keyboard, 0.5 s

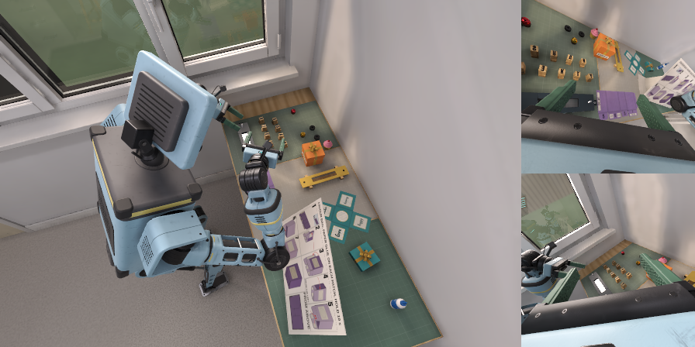R -27 771 569, 18 29 94, 97 11 -22, 110. L -152 910 769, 78 55 -28, -3 -41 -91, 110. Base. Camera 1142, -5 87 48, 100 6 0

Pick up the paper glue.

B -40 -81 0.2
